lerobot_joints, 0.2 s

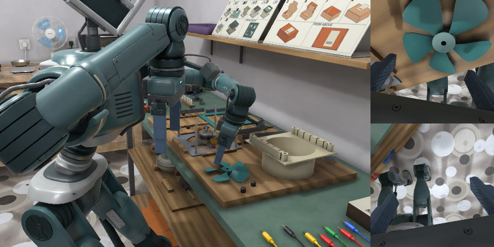R joints 113 68 -75 127 -60 112 -114, 299 -268 1100, 0 0 -100, 0 -100 0, 110. L joints 81 34 -85 104 -86 103 59, 386 134 891, -25 11 -96, -21 -98 -6, 105. Torso joints 352. Base. Camera 441 -858 1333, -17 93 -33, 98 18 1
{"right_j1.pos": 113.0, "right_j2.pos": 68.2, "right_j3.pos": -75.5, "right_j4.pos": 126.5, "right_j5.pos": -60.0, "right_j6.pos": 112.4, "right_j7.pos": -114.5, "right_grip.pos": 100, "left_j1.pos": 80.9, "left_j2.pos": 33.9, "left_j3.pos": -85.4, "left_j4.pos": 104.0, "left_j5.pos": -85.9, "left_j6.pos": 102.5, "left_j7.pos": 59.4, "left_grip.pos": 96, "t1.pos": 352.3, "forward.pos": 0.0, "left.pos": 0.0, "turn_left.pos": 0.0}

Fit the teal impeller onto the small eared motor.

{"right_j1.pos": 113.0, "right_j2.pos": 68.2, "right_j3.pos": -75.4, "right_j4.pos": 126.5, "right_j5.pos": -59.9, "right_j6.pos": 112.4, "right_j7.pos": -114.4, "right_grip.pos": 100, "left_j1.pos": 81.5, "left_j2.pos": 26.9, "left_j3.pos": -88.0, "left_j4.pos": 98.4, "left_j5.pos": -84.9, "left_j6.pos": 101.7, "left_j7.pos": 59.1, "left_grip.pos": 96, "t1.pos": 352.0, "forward.pos": 0.1, "left.pos": -0.1, "turn_left.pos": 0.0}
